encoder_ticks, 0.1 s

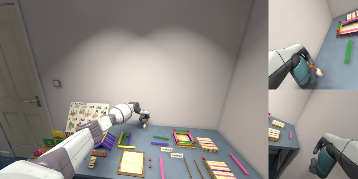R joints 33 49 -12 117 27 -60 32, 722 -364 171, 35 0 -94, 94 0 35, 6, tips 24 39 133, 26 78 135, 8 54 93. L joints 75 47 -42 50 72 -50 -21, 908 586 84, 6 0 -100, -99 16 -6, 2, tips 24 -41 133, 27 -71 135, 9 -55 81. Torso joints 500. Base. Camera 172 63 713, 71 64 -30, 67 -74 0
2424,2610,1912,3381,2350,1365,2417,6,24,39,133,26,78,135,8,54,93,2897,2577,1565,2612,2868,1481,1808,2,24,-41,133,27,-71,135,9,-55,81,500,0,0,2048

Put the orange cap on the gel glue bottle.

2424,2610,1912,3381,2350,1365,2417,6,24,39,133,26,78,135,8,54,93,2897,2578,1565,2613,2868,1480,1809,3,24,-40,133,27,-72,135,9,-55,82,500,0,0,2048
